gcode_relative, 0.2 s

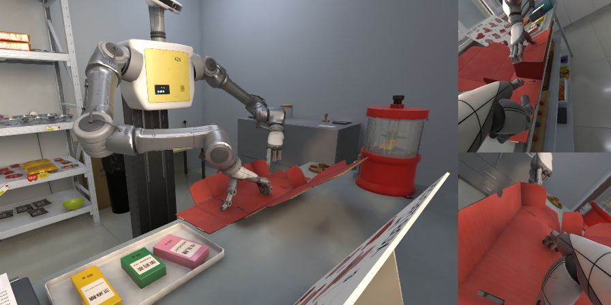R 617 -69 794, 2 0 -100, 13 99 0, 104, tips 6 -40 114, 25 142 112, 6 143 112, -12 143 108. L 494 257 825, 1 2 -100, -57 82 1, 0, tips 29 -91 94, 29 -158 101, 5 -44 70, -11 -41 63. Base. Camera 1114 -641 1165, -68 69 -25, 71 70 0

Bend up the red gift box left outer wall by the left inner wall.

T1 M100 (thumb) 0.0 0.0 1.0
T2 G91 G1 X-27.3 Y11.6 Z-10.6 A-3.8 B-2.7 C6.9 S0.0
T2 M100 (index) -0.1 2.1 1.8
